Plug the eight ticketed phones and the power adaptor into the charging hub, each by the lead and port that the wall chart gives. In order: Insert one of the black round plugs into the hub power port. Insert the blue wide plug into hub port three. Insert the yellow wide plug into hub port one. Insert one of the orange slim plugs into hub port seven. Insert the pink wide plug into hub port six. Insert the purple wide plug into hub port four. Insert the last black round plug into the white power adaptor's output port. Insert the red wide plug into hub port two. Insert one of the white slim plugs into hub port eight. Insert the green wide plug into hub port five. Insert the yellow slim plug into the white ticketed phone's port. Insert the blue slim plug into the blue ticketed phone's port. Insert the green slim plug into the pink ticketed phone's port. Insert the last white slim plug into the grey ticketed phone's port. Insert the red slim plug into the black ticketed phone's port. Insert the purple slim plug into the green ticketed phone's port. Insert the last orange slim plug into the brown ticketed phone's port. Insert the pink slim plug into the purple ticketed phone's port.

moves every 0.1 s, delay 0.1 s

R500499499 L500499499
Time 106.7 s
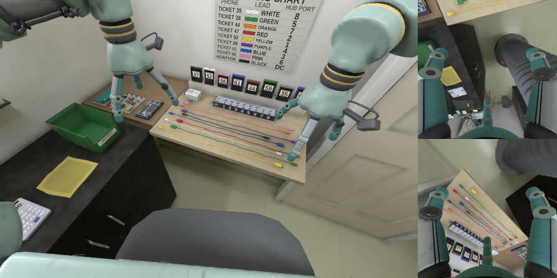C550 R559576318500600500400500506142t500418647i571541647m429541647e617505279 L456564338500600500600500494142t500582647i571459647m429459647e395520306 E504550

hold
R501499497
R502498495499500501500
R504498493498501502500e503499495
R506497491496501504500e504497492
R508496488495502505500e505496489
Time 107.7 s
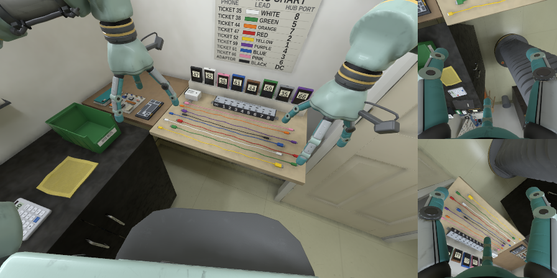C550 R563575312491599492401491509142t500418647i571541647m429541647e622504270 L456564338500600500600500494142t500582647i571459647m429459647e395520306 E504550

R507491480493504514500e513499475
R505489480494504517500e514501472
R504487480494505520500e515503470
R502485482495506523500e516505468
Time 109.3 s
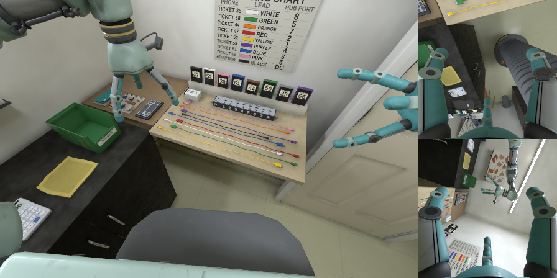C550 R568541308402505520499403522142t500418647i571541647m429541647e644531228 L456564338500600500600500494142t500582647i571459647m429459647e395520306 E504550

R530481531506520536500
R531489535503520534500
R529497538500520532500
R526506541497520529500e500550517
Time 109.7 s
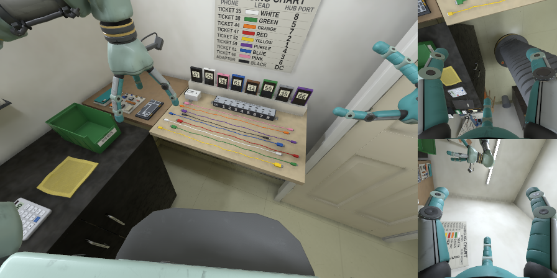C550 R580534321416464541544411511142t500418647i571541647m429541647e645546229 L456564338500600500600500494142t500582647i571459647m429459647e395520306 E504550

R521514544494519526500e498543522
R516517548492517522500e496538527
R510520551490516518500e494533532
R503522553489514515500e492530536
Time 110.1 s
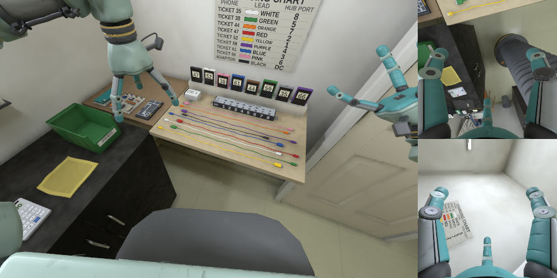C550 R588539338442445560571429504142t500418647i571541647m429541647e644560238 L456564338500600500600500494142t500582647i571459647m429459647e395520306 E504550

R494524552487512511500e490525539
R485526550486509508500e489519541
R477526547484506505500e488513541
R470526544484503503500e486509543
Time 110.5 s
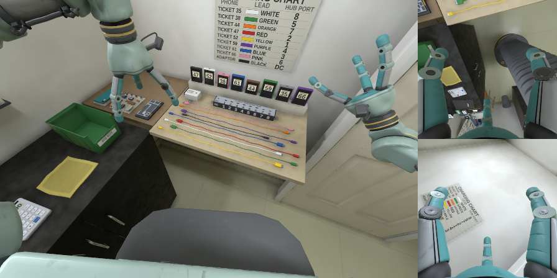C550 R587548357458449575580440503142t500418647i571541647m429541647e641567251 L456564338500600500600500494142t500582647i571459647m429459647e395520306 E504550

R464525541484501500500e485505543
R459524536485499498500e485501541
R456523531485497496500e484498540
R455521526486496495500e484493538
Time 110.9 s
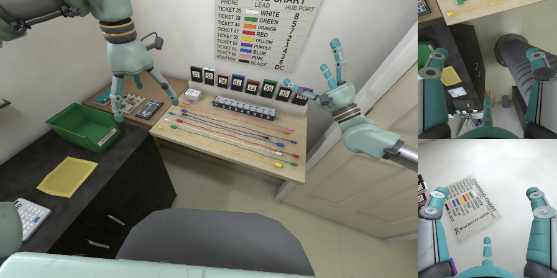C550 R575558371459464584580442514142t500418647i571541647m429541647e636568265 L456564338500600500600500494142t500582647i571459647m429459647e395520306 E504550

R455519522487495494500e484490536
R457516517489494493500e484488534
R459515514490494492500e485486531
R462513510491494492500
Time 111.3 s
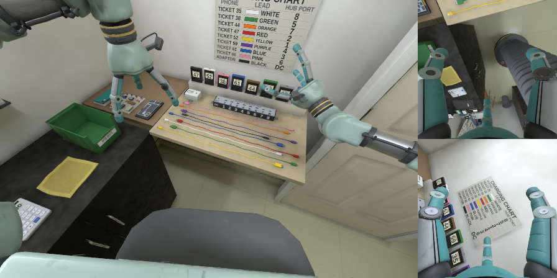C550 R559566379452479585574439527142t500418647i571541647m429541647e631565276 L456564338500600500600500494142t500582647i571459647m429459647e395520306 E504550

R465511508491494492500
R469509505492494492500
R473508503494494493500
R477506502495495493500
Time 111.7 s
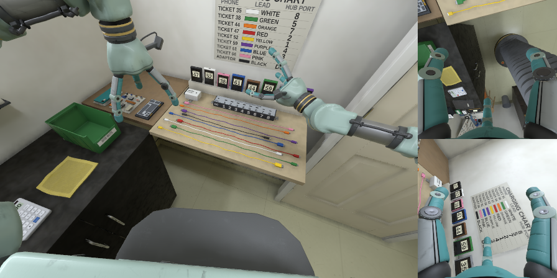C550 R547571382444493583566436539142t500418647i571541647m429541647e627559283 L456564337500600500600500494142t500582647i571459647m429459647e395520306 E504550

R481505501496496495500
R484503500497497495500
R488503499497498497500
R492501499498498497500
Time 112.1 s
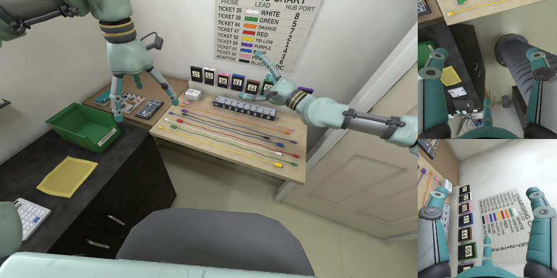C550 R541573383440500580560433545142t500418647i571541647m429541647e624555287 L456564337500600500600500494142t500582647i571459647m429459647e395520306 E504550

hold
hold
hold
R499498499
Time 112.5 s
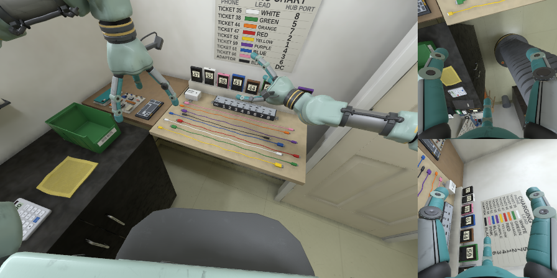C550 R539574383439503579558433547142t500418647i571541647m429541647e623554288 L456564337500600500600500494142t500582647i571459647m429459647e395520306 E504550

hold
R498498498
R496498497500499500500
R490499496500497499500
R482500494500494498500
R474502491499491496500e491507509
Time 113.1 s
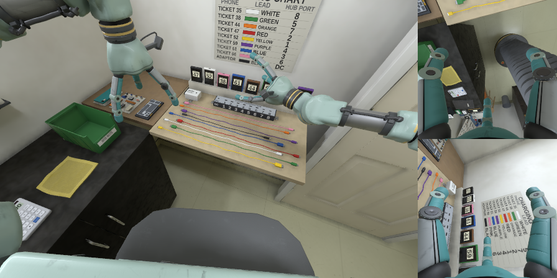C550 R537574383437503578556433548142t500418647i571541647m429541647e623555289 L456564337500600500600500494142t500582647i571459647m429459647e395520306 E504550

R466503487499488494500e489506511
R459504483498485493500e486505514
R452506479498482492500e483503517
R448508475498480491500
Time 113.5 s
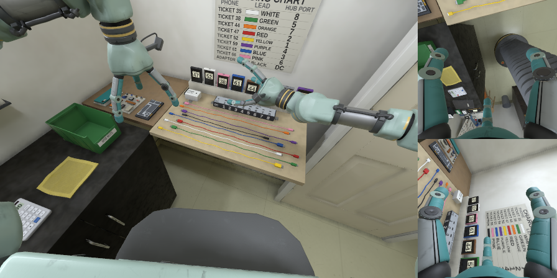C550 R525576378427509568544430557142t500418647i571541647m429541647e619556293 L456565337500600500600500494142t500582647i571459647m429459647e395520306 E504550

R445508470499477489500
R443510465499475487500
R443512460499474486500
R445515455498473484500e470502523
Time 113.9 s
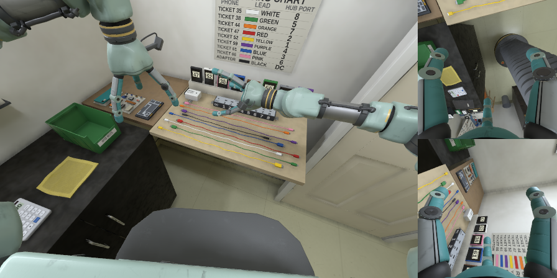C550 R506580367413521545517427566142t500418647i571541647m429541647e611555300 L456564337500600500600500494142t500582647i571459647m429459647e395520306 E504550

R448516451499472483500e469504522
R453518449500471481500e465504523
R459519447501470480500e464502522
R465520447502470479500e462503521
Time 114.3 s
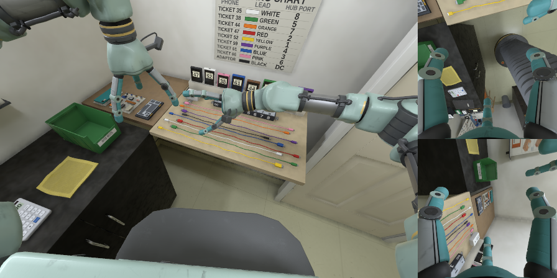C550 R488587350409540514479428566142t500418647i571541647m429541647e600555307 L456564337500600500600500494142t500582647i571459647m429459647e395520306 E504550

R472519449503470478500e460502520
R478520452505471477500e458502519
R485519456507471477500e459499517
R490518461508472477500e459500515
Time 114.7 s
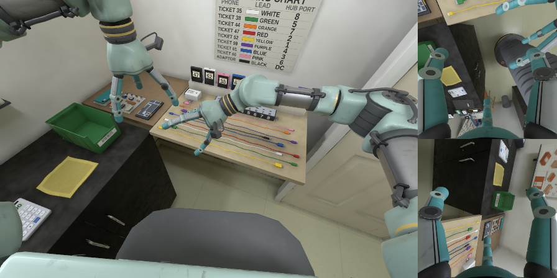C550 R479595332423563486440437548142t500418647i571541647m429541647e587555314 L456564337500600500600500494142t500582647i571459647m429459647e395520306 E504550

R495516467509474477500e459500513
R498514473511475477500e457498512
R501511479512476478500e458497510
R503508484513478480500e460498508
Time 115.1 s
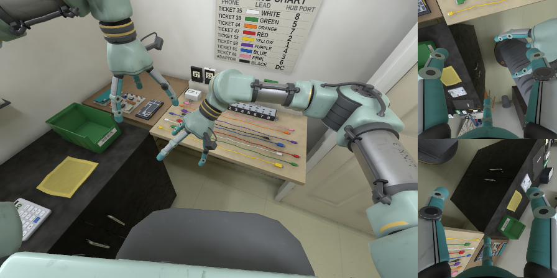C550 R477602321450583474414453518142t500418647i571541647m429541647e573554318 L456564337500600500600500494142t500582647i571459647m429459647e395520306 E504550

R503504489513480481500e462498506
R503502494513481483500e466499504
R502500497513482484500e467500503
R502498500513484486500e470499502
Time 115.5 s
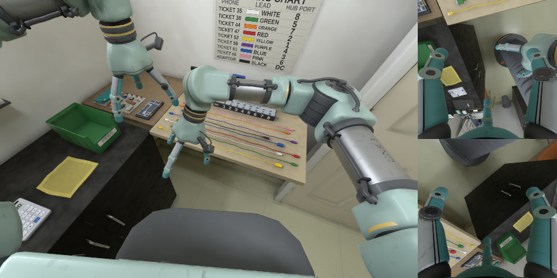C550 R479605318476595479404473489142t500418647i571541647m429541647e561554319 L456565337500600500600500494142t500582647i571459647m429459647e396520306 E504550

R501497502513486488500e473500501
R500495503512488490500e477499500
R499494504511490491500e477497500
R499495503509492493500e480498500
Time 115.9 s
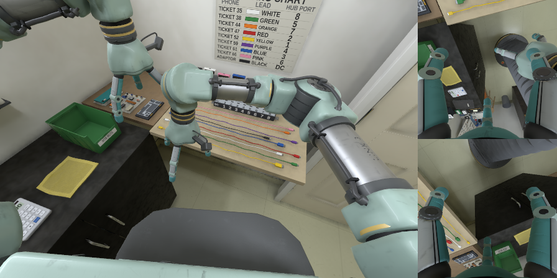C550 R479604319492599491405490470142t500418647i571541647m429541647e553553320 L457565337500600500600500494142t500582647i571459647m429459647e396520306 E504550

R499496503507493494500e485501499
R499495502505495496500e490501500
R499494501504497498500e493499499
R501499499502499499500e497502500
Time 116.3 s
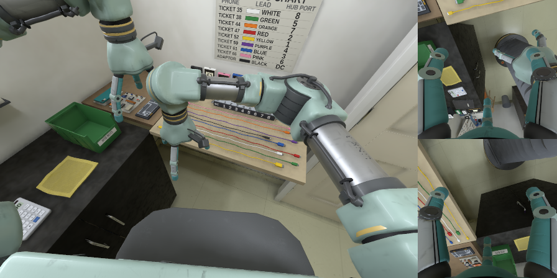C550 R479602321499600499407499462142t500418647i571541647m429541647e548552319 L457564337500600500600500494142t500582647i571459647m429459647e396520306 E504550

hold
hold
hold
hold
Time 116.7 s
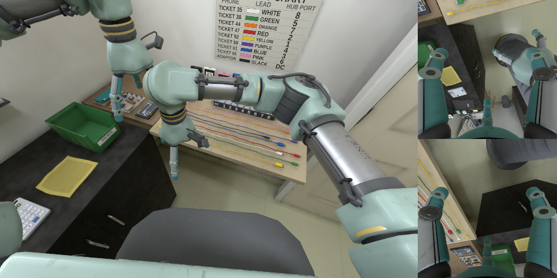C550 R479601321500600500408500462142t500418647i571541647m429541647e548551320 L457563337500600500600500494142t500582647i571459647m429459647e396519306 E504550

hold
hold
R501499498
R502498497
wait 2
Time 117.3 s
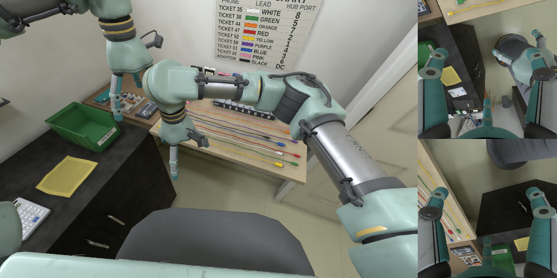C550 R479601321500600500408500462142t500418647i571541647m429541647e548551320 L457563337500600500600500494142t500582647i571459647m429459647e396519306 E504550

hold
R501499499
hold
L501500498500500499500
L501501497499499497500
L501502495498498495500e494504499
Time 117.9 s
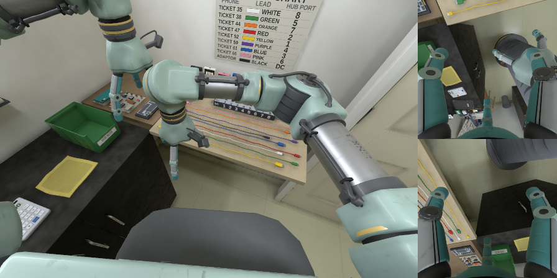C550 R479601321500600500408500462142t500418647i571541647m429541647e548551320 L457564337501600500600499494142t500582647i571459647m429459647e395520305 E504550

L501502494496498494500e492506498
L501503493495497492500e490506496
L501505492495496490500e488512495
L501505491494495488500e485515493
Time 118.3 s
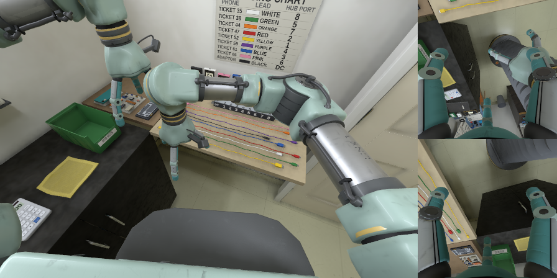C550 R479602321500600500408500462142t500418647i571541647m429541647e548552320 L457566335511599495599489498142t500582647i571459647m429459647e392523304 E504550

L502503490493494486500e483515491
L502502489492493484500e481517489
L503501488491491482500e480517487
L503499488490489480500e478518484
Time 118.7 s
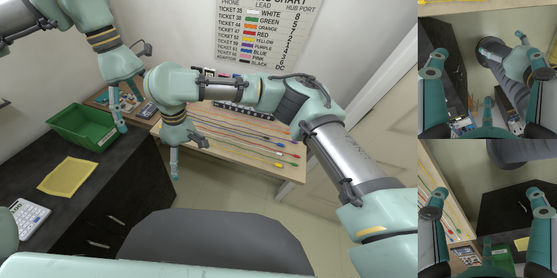C550 R479602321500600500408500462142t500418647i571541647m429541647e548552319 L458567332529595487596471508142t500582647i571459647m429459647e385529300 E504550

L503496488489488479500e477520482
L504492489489487477500e477520480
L505489490488486476500e478522480
L507485491487485474500e479519478
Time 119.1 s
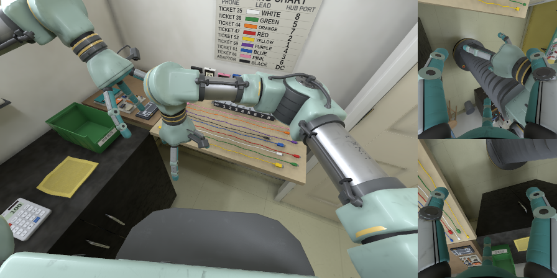C550 R479602321500600500408500462142t500418647i571541647m429541647e549551320 L460565328556581482582450527142t500582647i571459647m429459647e377535293 E504550

L509480491486485473500e481519479
L512475492485485473500e484518481
L516470493484486472500e487517484
L518466496483486472500e490515487
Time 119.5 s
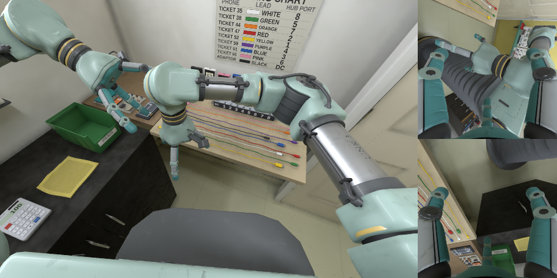C550 R479602321500600500408500462142t500418647i571541647m429541647e549552320 L464557326581555482556434550142t500582647i571459647m429459647e371541285 E504550

L518464498482486471500e492515489
L515461502480485472500
L511460506478485472500
L505460511476484472500
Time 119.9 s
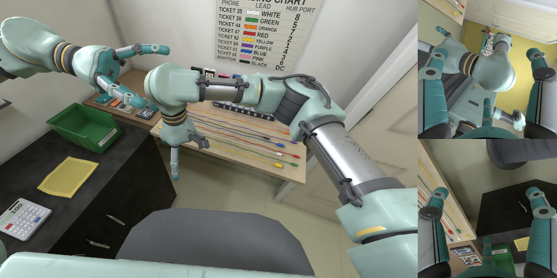C550 R479602321500600500408500462142t500418647i571541647m429541647e549552320 L470544327597521490522435573142t500582647i571459647m429459647e368546281 E504550

L500462516474483473500
L494466521471482474500
L489472526469481475500
L485479530467481476500
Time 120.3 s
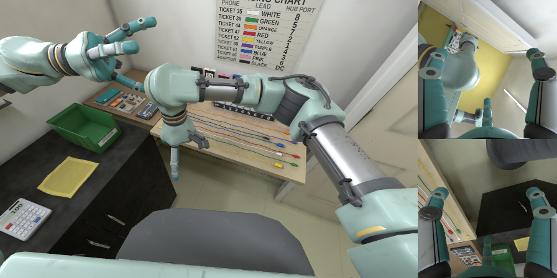C550 R479603321500600500408500462142t500418647i571541647m429541647e549552320 L468531335599489509487462591142t500582647i571459647m429459647e365551277 E504550

L480487532465480477500
L477496534464481479500
L474506534462481481500
L473515532461482483500
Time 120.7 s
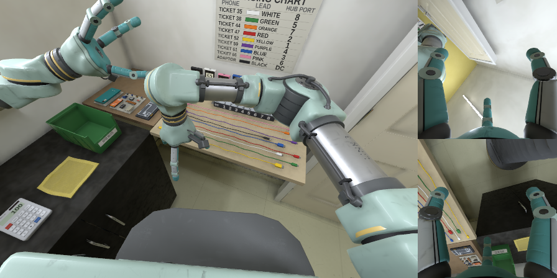C550 R479602321500600500408500462142t500418647i571541647m429541647e549552320 L460528348588475540461509592142t500582647i571459647m429459647e363554271 E504550

L473524528460483484500
L474533524460484486500
L476540519460485488500
L477546512460486490500e496499488
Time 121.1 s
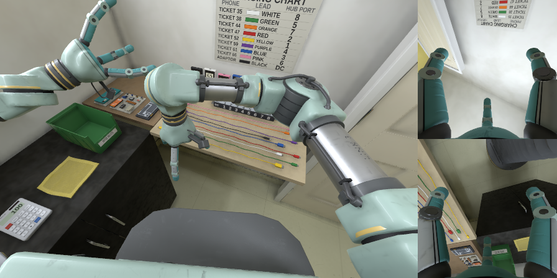C550 R479602321500600500408500462142t500418647i571541647m429541647e549552320 L449539358574487566451557566142t500582647i571459647m429459647e361555266 E504550

L480550504460487491500e497502489
L483555496460489492500e496504487
L487555489461490494500e497500490
L489553483462491495500e497498490
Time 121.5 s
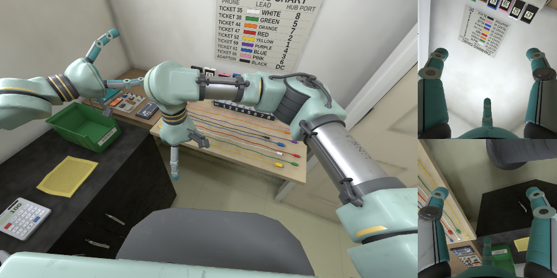C550 R479602321500600500408500462142t500418647i571541647m429541647e549551320 L442558359563514576452585524142t500582647i571459647m429459647e359555261 E504550

L491552477464492496500e498499491
L494550471465494497500e498501491
L495546467467495498500
L497542464468496499500
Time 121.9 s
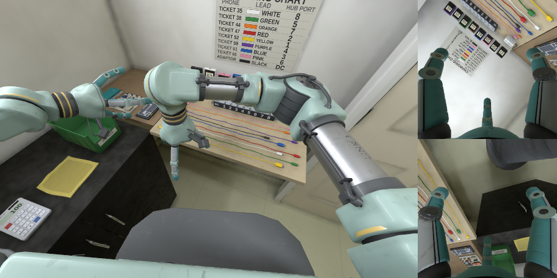C550 R479602321500600500408500462142t500418647i571541647m429541647e549552320 L439577351559543569456588482142t500582647i571459647m429459647e358554257 E504550

L498537463470497500500
L499532462472498500500
L500527462475499500500
L500523463477500500500
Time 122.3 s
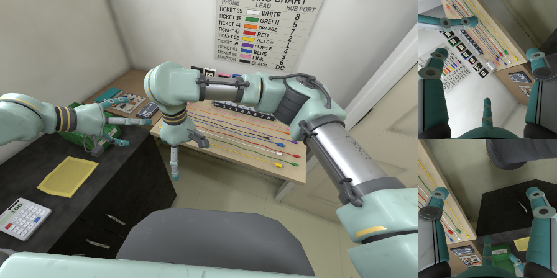C550 R479602321500600500408500462142t500418647i571541647m429541647e549552320 L438590337557564552458577452142t500582647i571459647m429459647e357552254 E504550

L501520464479500500500
L501516467481501501500
L501513470483500501500
L501509474486501501500
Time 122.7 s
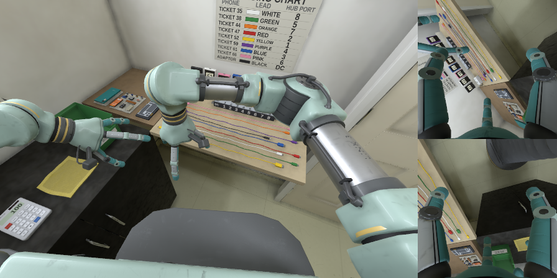C550 R479602321500600500408500462142t500418647i571541647m429541647e549552320 L438597325557574535458563435142t500582647i571459647m429459647e357551252 E504550

L501507478489501501500
L501505482491501501500
L501503486493500500500
L501501491496500500500
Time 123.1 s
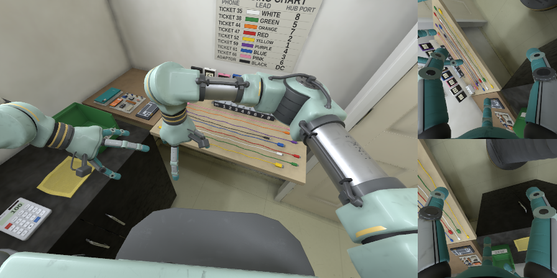C550 R479602321500600500408500462142t500418647i571541647m429541647e549552320 L437600319557578526457555428142t500582647i571459647m429459647e357551251 E504550

hold
L501499497
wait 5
L502498499
L502497498
hold
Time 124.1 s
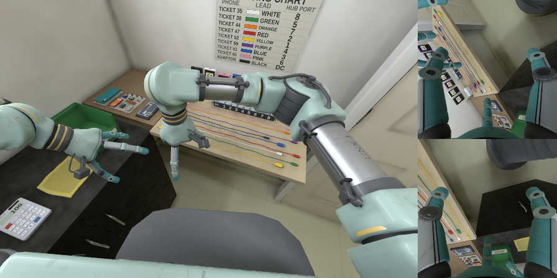C550 R479602321500600500408500462142t500418647i571541647m429541647e549552320 L437600317557579525457554427142t500582647i571459647m429459647e357550251 E504550

hold
hold
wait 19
B502500496
B508501487
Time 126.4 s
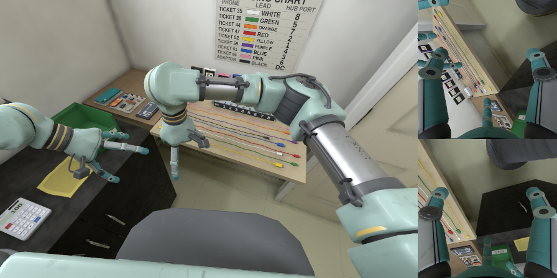C550 R479602321500600500408500462142t500418647i571541647m429541647e549552320 L438600317557579525457554427142t500582647i571459647m429459647e357550252 E504550

B516503475
B524504463
L502500504499500500500 B532504452
L502500503 B538504442
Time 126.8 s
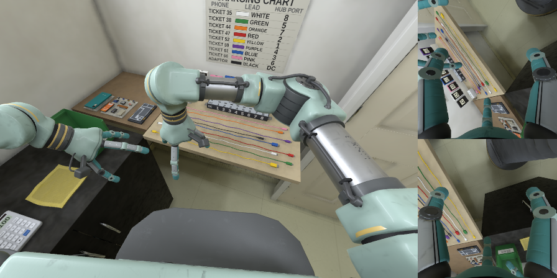C550 R479602322500600500408500462142t500418647i571541647m429541647e551552323 L438600319557578525457554428142t500582647i571459647m429459647e358551258 E504550

B544505434
B548505427
B551505422
B552505418
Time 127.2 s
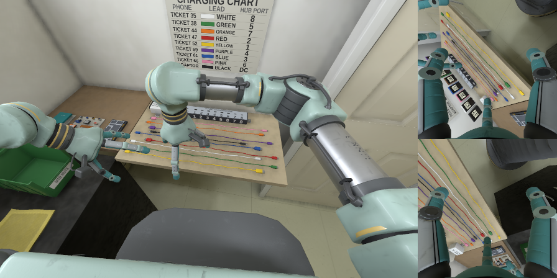C550 R480602321500600500408500462142t500418647i571541647m429541647e553552321 L438600318557579524457553427142t500582647i571459647m429459647e358551259 E504550

B553505417
B553505418
B551505422
B548505426
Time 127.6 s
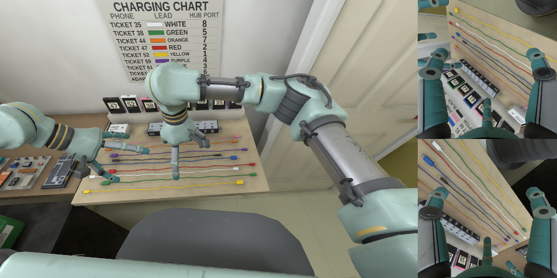C550 R480602321500600500408500462142t500418647i571541647m429541647e552552321 L438600317557579524457553427142t500582647i571459647m429459647e358551258 E504550

B544505432
B539505440
B532504450
B525503461
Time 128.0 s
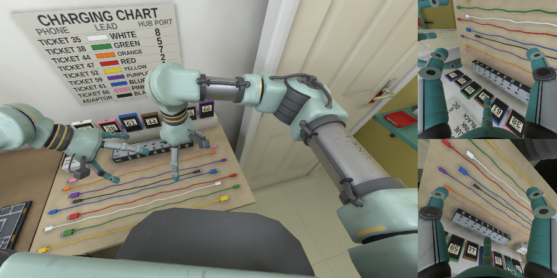C550 R479602320500600499408500462142t500418647i571541647m429541647e551551319 L438600317557579524457553427142t500582647i571459647m429459647e357550253 E504550

B517502473
B510502485
hold
hold
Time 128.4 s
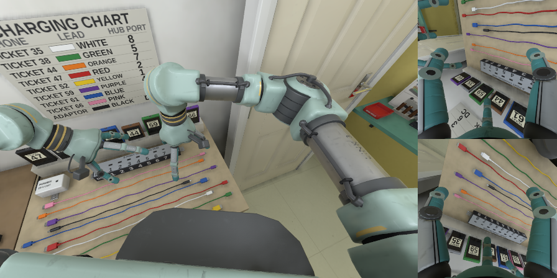C550 R479602320500600500408500462142t500418647i571541647m429541647e549551319 L438600316557579524457553427142t500582647i571459647m429459647e356550249 E504550

hold
hold
hold
hold
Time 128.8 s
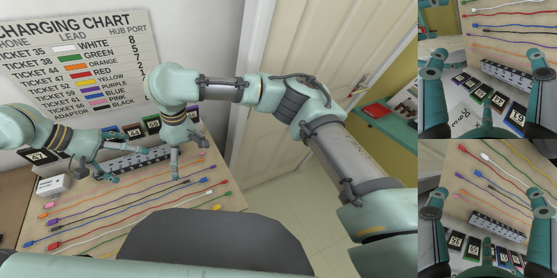C550 R479602321500600500408500462142t500418647i571541647m429541647e549552320 L438600317557579524457553427142t500582647i571459647m429459647e357551252 E504550

hold
hold
hold
E502500
